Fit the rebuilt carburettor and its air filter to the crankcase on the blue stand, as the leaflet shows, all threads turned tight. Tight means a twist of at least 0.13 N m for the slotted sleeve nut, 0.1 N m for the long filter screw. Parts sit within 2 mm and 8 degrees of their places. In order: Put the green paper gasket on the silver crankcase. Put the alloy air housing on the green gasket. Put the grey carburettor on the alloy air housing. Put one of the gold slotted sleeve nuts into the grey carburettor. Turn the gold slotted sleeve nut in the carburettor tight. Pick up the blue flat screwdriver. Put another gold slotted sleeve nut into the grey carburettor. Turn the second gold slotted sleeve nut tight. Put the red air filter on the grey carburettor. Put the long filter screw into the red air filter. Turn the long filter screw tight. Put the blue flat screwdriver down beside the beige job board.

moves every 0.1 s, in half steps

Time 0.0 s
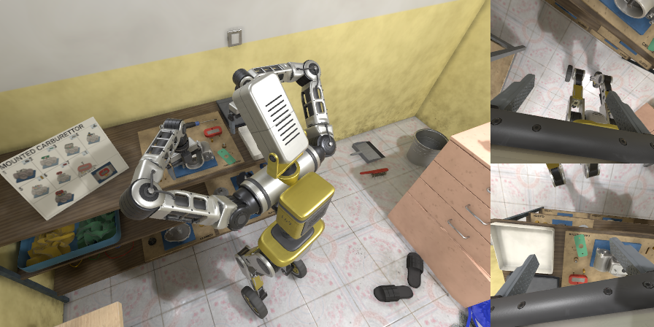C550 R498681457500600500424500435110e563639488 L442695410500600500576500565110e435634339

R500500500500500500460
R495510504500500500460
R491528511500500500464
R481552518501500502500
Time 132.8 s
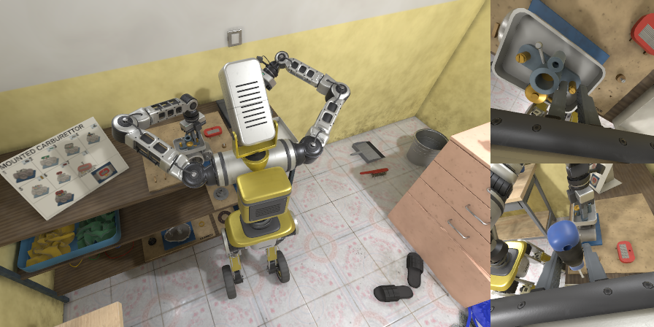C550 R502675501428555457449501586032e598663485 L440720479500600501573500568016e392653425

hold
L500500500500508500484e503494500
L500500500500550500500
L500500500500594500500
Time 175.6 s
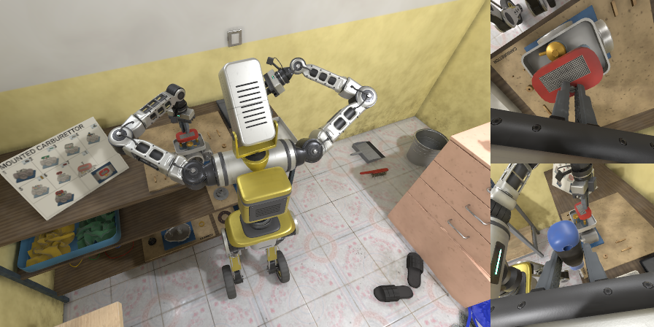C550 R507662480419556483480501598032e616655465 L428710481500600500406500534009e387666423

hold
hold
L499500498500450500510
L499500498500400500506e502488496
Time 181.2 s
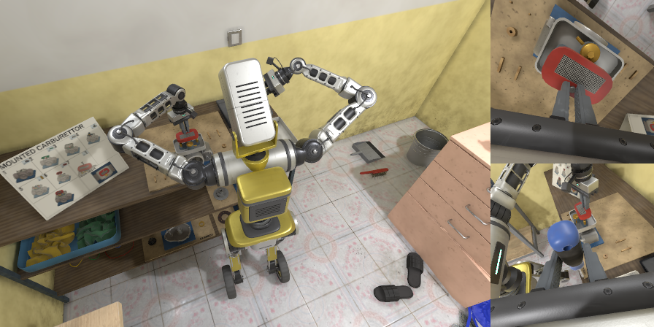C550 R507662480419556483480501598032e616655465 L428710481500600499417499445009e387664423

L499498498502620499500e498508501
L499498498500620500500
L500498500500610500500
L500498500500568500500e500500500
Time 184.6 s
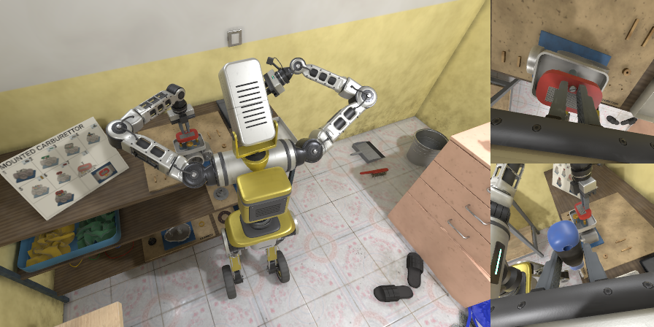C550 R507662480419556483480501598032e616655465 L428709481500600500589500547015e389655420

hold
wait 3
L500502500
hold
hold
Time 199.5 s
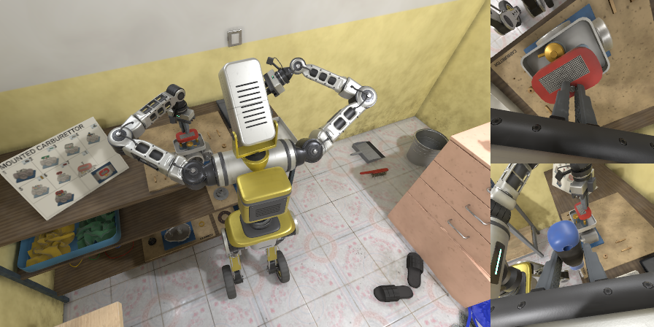C550 R507662480419556483480501598032e616654465 L428710481500600501408500538009e387665423

R462492501500498500500 L500496500
R435488500 L500486500
R413484500500496500500e432448534 L496470498500498500500
R399480498500496500500e416444534 L479456491500486500500
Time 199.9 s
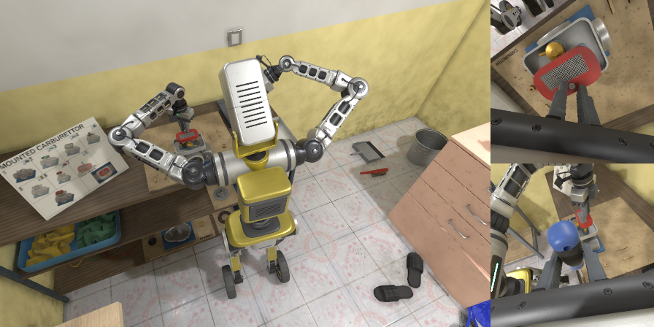C550 R494660480420556481478501598032e605646471 L428707481500600501407499538015e387664422

R395482500500496500500e409454535 L460454484500470500500
R393484501501496502500e406464532 L435462476500452500500
R393484501500496503500e403470527 L415472470499436498500
R395486500498496501500e399476523 L405482465499428498500
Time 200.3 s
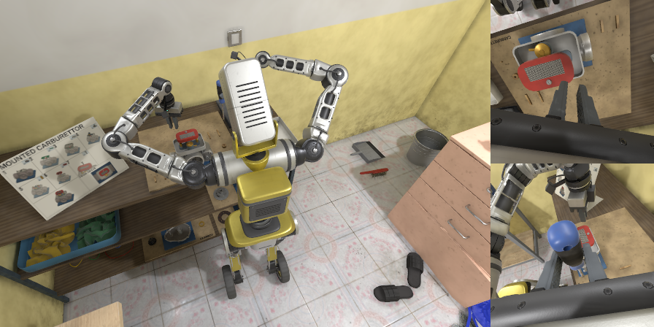C550 R471656480420556478475501597032e584638478 L415698476500600501400500505015e384664414

R393490501500496500500e396484517 L405488465500426500500
R395492500501494502500e394492514 L413494468498436501500
R395494500501494502500e393498509 L426498474498452501500
R393500501500496503500e393506504 L445498481500470500500
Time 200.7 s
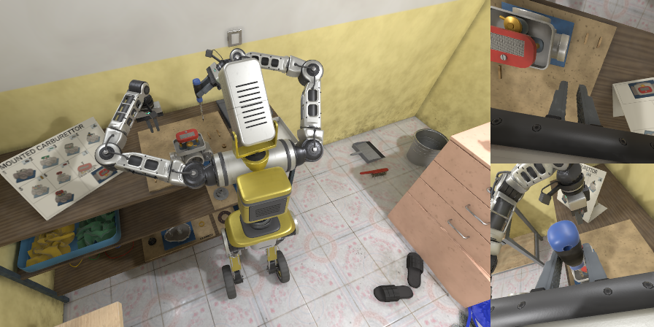C550 R450655480421556475471501596032e561635481 L398697470500600500408500462015e381667403

R396510501500496503500 L464500486500482500500
R412526501 L481500493
R430538501500498500500
R460540502
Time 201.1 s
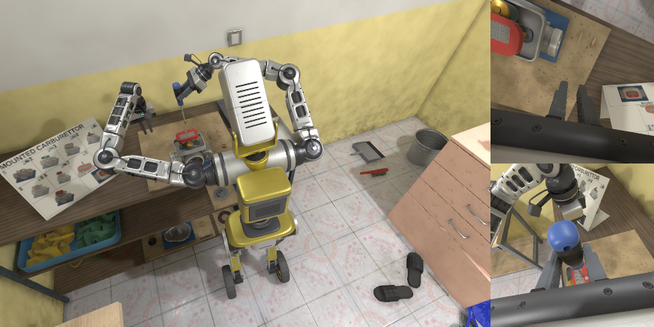C550 R429659480422556473468501595032e541640481 L391696467500600501413501451015e381668401

R486534502
R501520502
hold
hold
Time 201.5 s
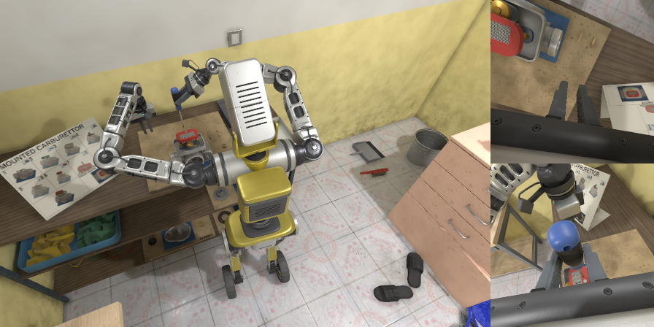C550 R426665480422556473468502595032e539642482 L391696467500600500413500451015e381668401

hold
R503510500
R506520500503498500500
R505526503
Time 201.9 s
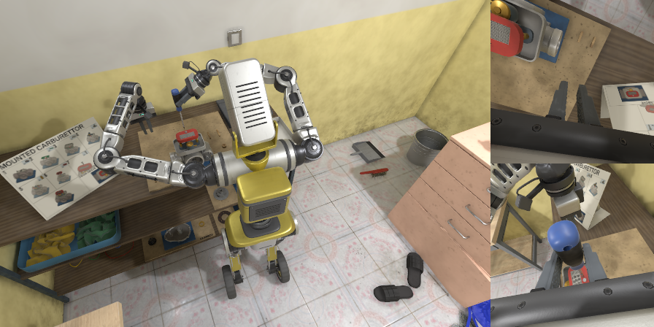C550 R426667480422556473467501595032e540643483 L391696467500600500413500451015e381668401

R504526502500498500500
R501520502
R501512502
R500506500
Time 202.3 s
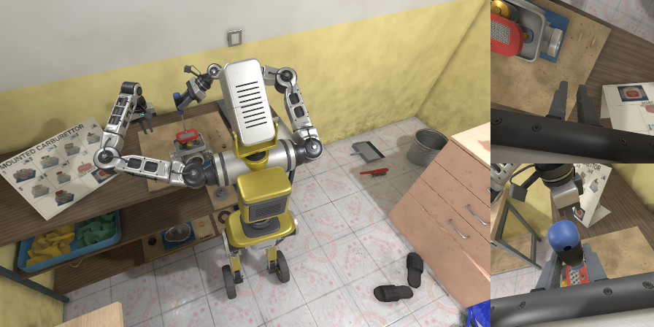C550 R427671481422556472467501594032e541645485 L391696467500600500413500451015e381668401

hold
hold
R500500500
R500496500
R500498500
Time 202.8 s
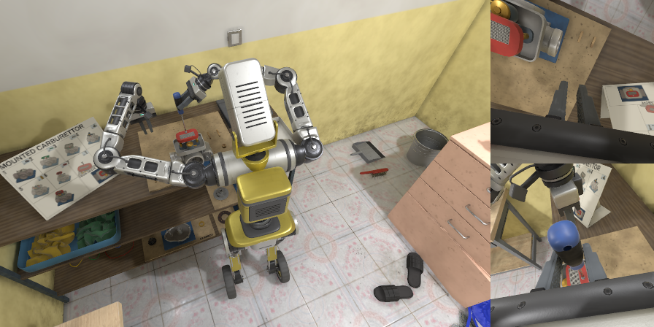C550 R427671481422556472467501594032e541645485 L391696467500600500413500451015e381668401

R500502500
R500504500
hold
hold
R502502499
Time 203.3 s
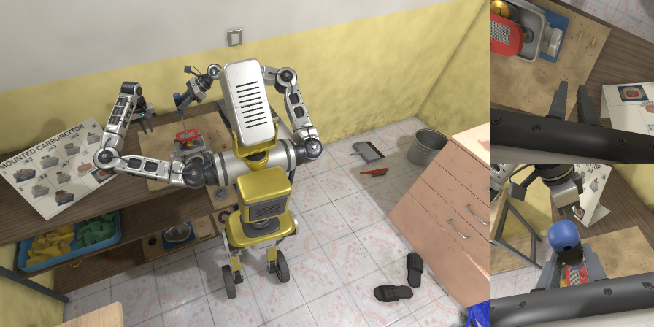C550 R427671481422556472467501594032e541645485 L391696467500600500413500451015e381668401

hold
R500502500500512500500
R498502501500524500500
R500502500502528499500
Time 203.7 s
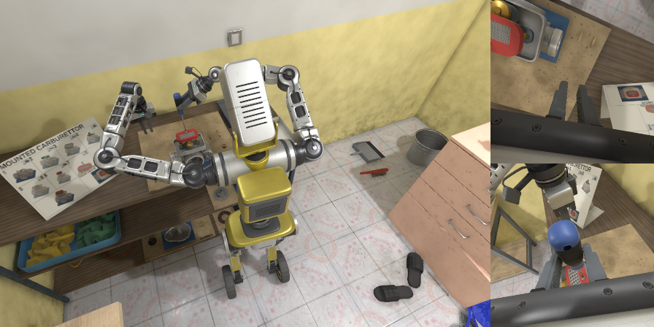C550 R427672481419556481478500597032e543642483 L391696467500600500413500451015e381668401

R500502500500528497500
R498502501499528498500
R500502500499530498500
R500502500499530498500
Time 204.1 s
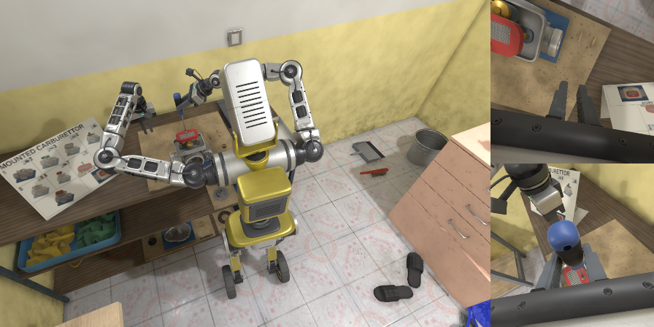C550 R427672481417556499499500600032e543631474 L391696467500600500413500451015e381668401

R500502500499528498500
R501502502499518498500
hold
R500502500499498498500
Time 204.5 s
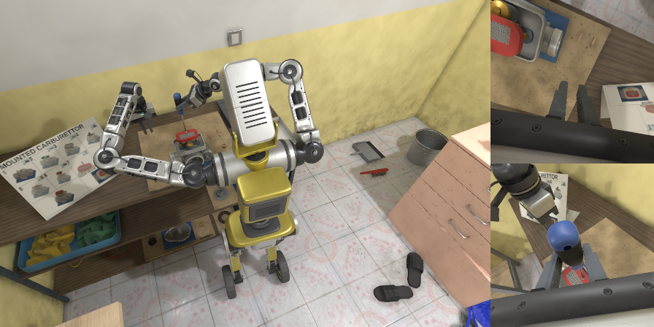C550 R427672481417556506508501600032e542625466 L391696467500600500413500451015e381668401

R500500500500492500500
R500490500
R499478498
R494464500
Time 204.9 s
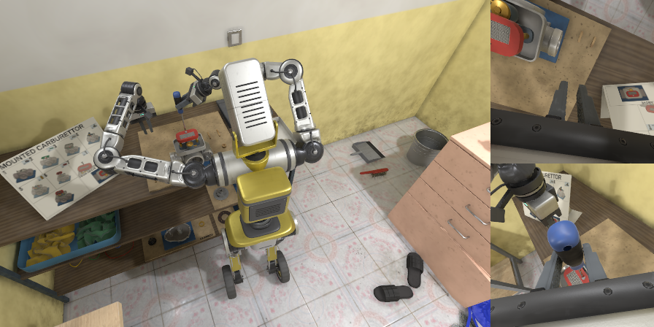C550 R427669481417556504505501600032e543626468 L391696467500600500413500451015e381668401

R493462498
R494476500e495494491
hold
hold
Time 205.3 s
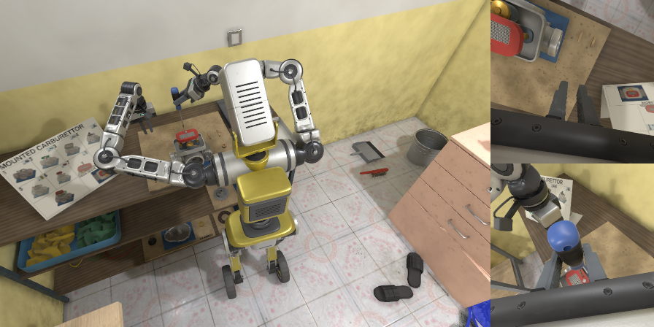C550 R426665481417556504505501600032e542625467 L391696467500600500413500451015e381668401

hold
B500500502
B500500507
B500500515
B500500523
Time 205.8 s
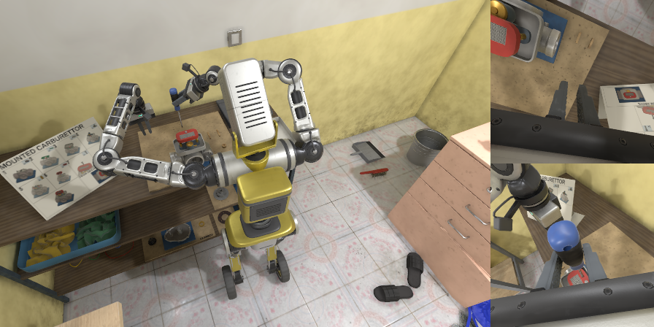C550 R425665480417556503503501600032e541625468 L390696466500600500413500450015e381668398

L499500498 B500500530
B500500538
L499500498500498500500 B500500545
R499500498 B500500551
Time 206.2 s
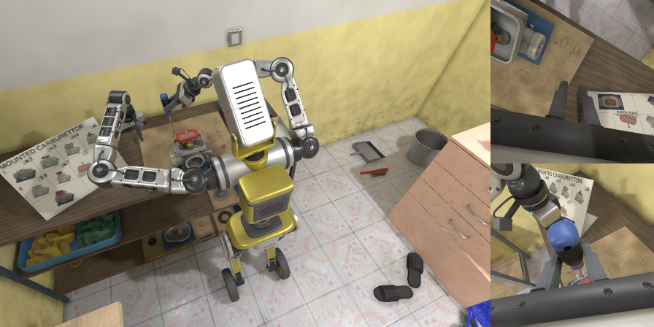C550 R415665469417556493492501600032e532625471 L382696451500600500420500440015e381668383

R500500497500498500500 B500500557
R500498497 L502500499 B500500562
B500500567
L500500497 B500500572
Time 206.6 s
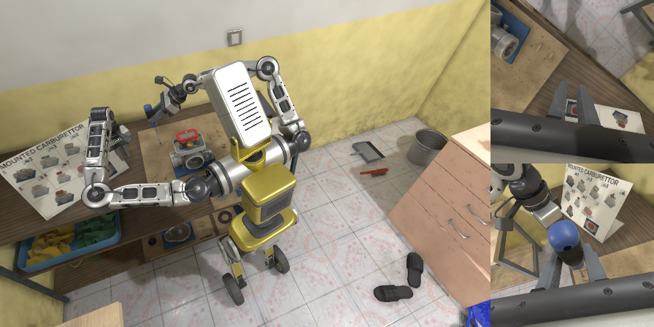C550 R404665450420556477472501596032e518625474 L375696426500600500433500426015e386668359

B500500576
B500500578
R500500500 B500500580
B500500582
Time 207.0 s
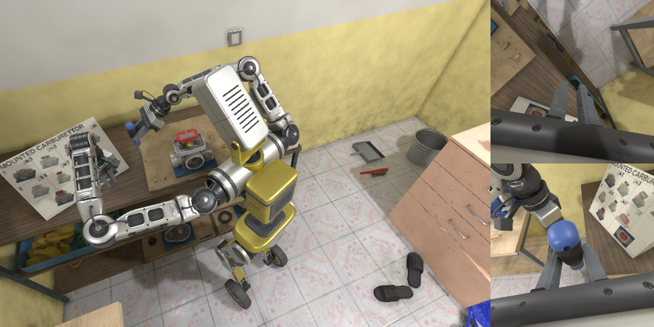C550 R394665423428556459450501587032e500625473 L372696393500600500453500412015e398668331

B500500583
B500500582
B500500581
B500500580
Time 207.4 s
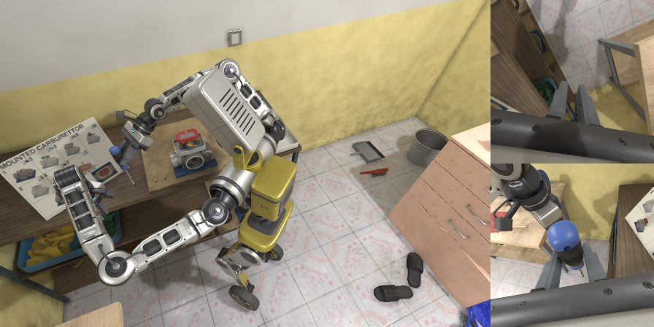C550 R391665397439556444432501574032e481625468 L376696362500600501473500404015e418668305

B500500578
B500500575
B500500571
B500500566
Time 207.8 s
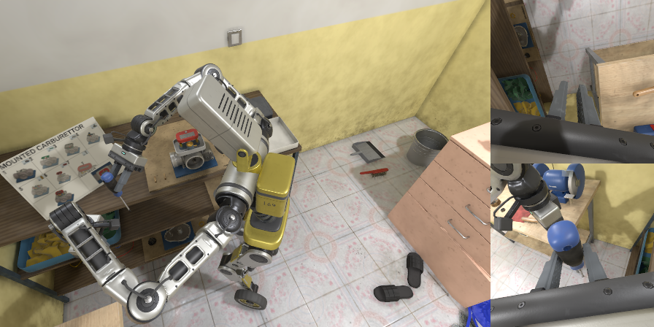C550 R395665366456556430416501554032e465625460 L390696328500600500499500400015e442668286

B500500561
L498500501 B500500556
B500500550
B500500543
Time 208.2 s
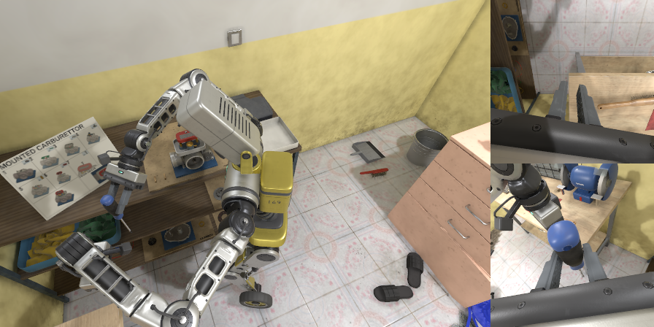C550 R402665346469556423408501538032e455625451 L403696309500600500517500401015e462668276

B500500535
R500500503 B500500528
B500500521
L498500501 B500500514
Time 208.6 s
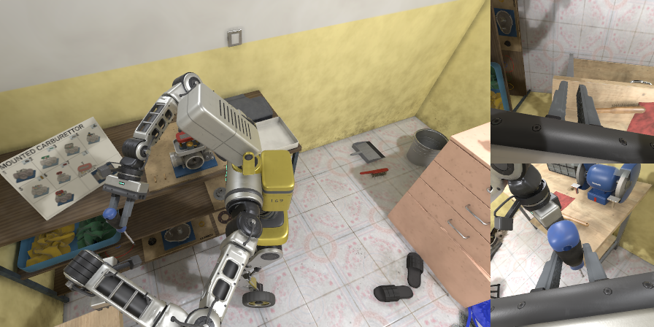C550 R407665337476556421405501530032e450625446 L412696299500600500525500403015e473668272

R498498501 L497500503
hold
hold
hold
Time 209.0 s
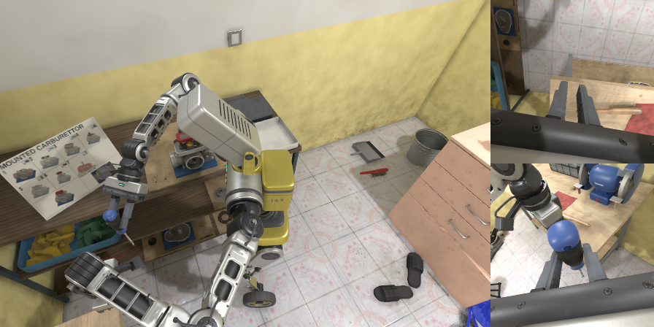C550 R408664336476556421404501529032e450626445 L412696299500600500526500404015e474668272

R500500500
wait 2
R500482500
R500458500
R500432500
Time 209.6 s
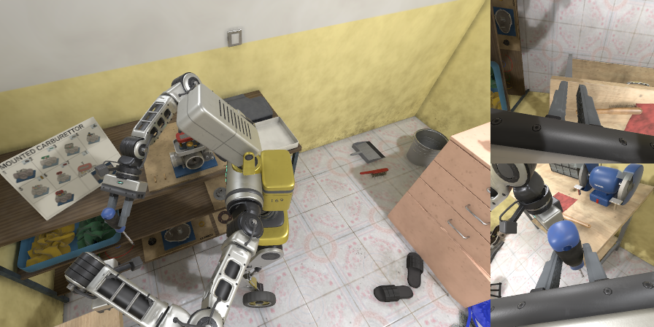C550 R408660336476556421404501529032e450625445 L412696299500600500526500404015e474668272

R498412501
R493400504
R484398509
R470404520
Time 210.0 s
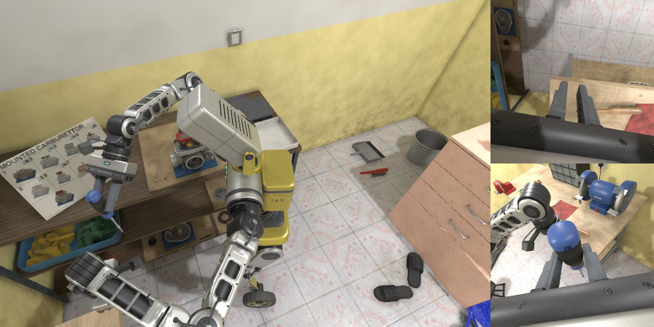C550 R406640337477556421404501529032e452624443 L412696299500600500526500404015e474668272

R455416533
R443442550
R437466568
R439492583
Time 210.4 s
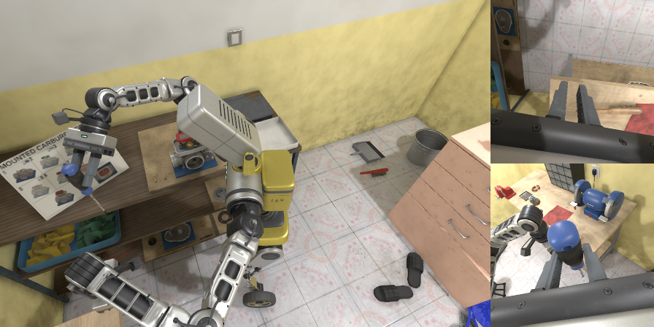C550 R396627346477556421404501529032e449627442 L412696299500600500526500404015e474668272

R444512589e482508557
R454526591
R462534592
R471540593
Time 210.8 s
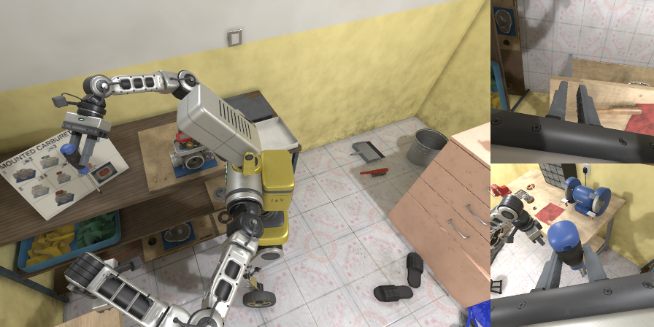C550 R385630365476556420404501529032e445629457 L412696299500600500526500404015e474668272

R475542592
R481544592
R485546594
R489548596503500495500e511522569
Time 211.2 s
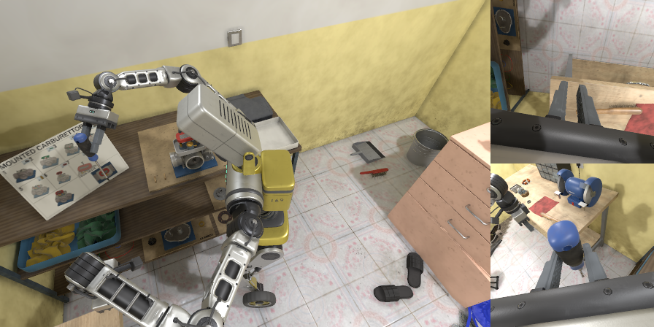C550 R380641388476556420404501529032e445635475 L412696299500600500526500404015e474668272

R493548595506502492500
R498550593508502488500
R500552594510504484500
R503552597513504481500
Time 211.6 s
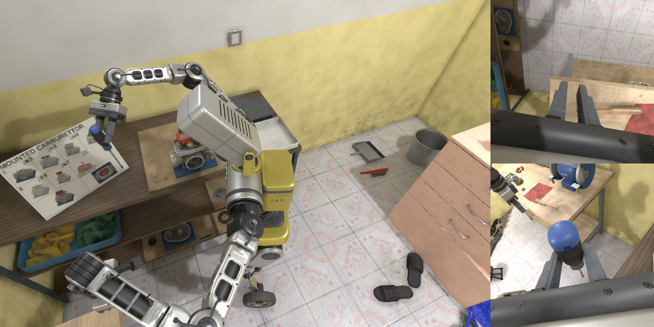C550 R379652409480562424405507531032e448640488 L412696299500600500526500404015e474668272

R507550596514504480500
R509550594514506480500e519510531
R510552596516508479500e520508530
R515552595516508479500e516510528
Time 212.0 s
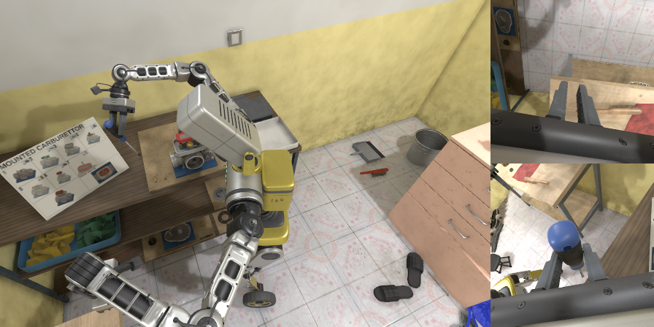C550 R381664430487572432409518537032e452643496 L412696299500600500526500404015e474668272

R516552596518508477500
R519552597520508478500
R520552595520510478500
R522550594522510476500
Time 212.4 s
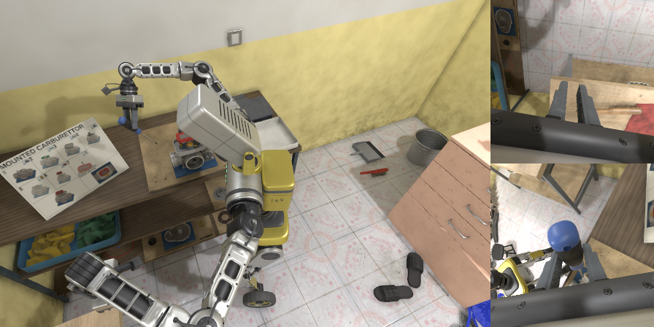C550 R385675451496582443415527546032e455646501 L412696299500600500526500404015e474668272

R523550596522510476500
R523552596522512476500
R526552596523512475500
R529552596525512477500e504524517
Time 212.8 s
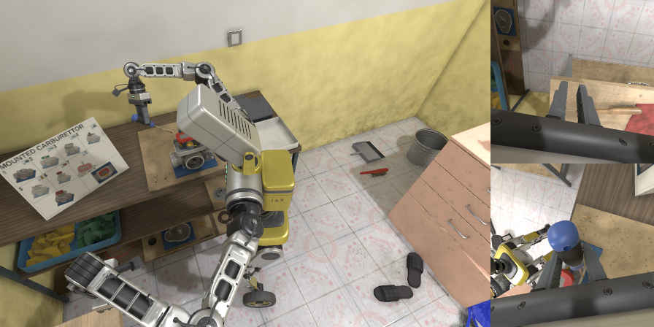C550 R389685470506589456424533556032e456649505 L412696299500600500526500404015e474668272

R530552592524512479500e505528522
R530552592524512479500
R532552594524512479500
R532552594527512480500
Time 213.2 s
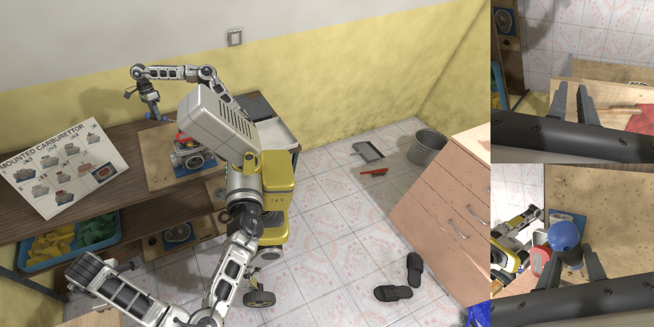C550 R396697491518594471436533569032e458654509 L412696299500600500526500404015e474668272

R532552591526512481500
R534554589526512484500e506526516
R535556588526512484500
R535558585526510484500
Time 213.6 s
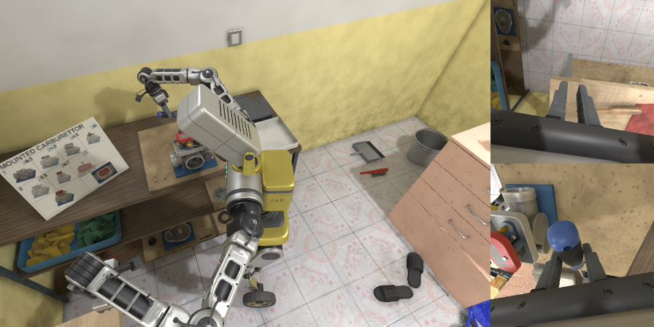C550 R404709511529595488447527580032e460660512 L412697299500600500526500404015e474668272

R535558585524510485500e504532515
R536562583524510488500e506534516
R536564580524510488500e507538515
R533568574522508489500e502538512
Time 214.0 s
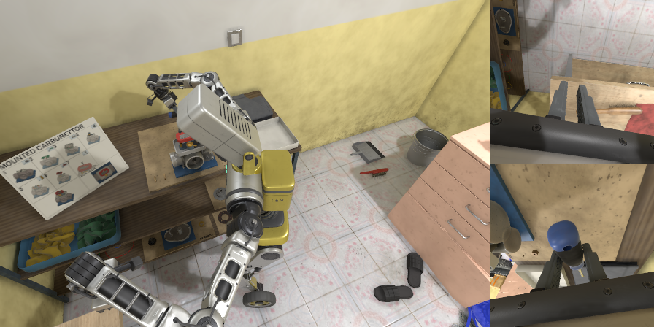C550 R413724531540591503457516589032e461667515 L412696299500600500526500404015e474668272

R531574568521508490500e499538508
R526582559519508492500e495540504
R523588549518506493500e493544501
R516588531513504494500e486544496
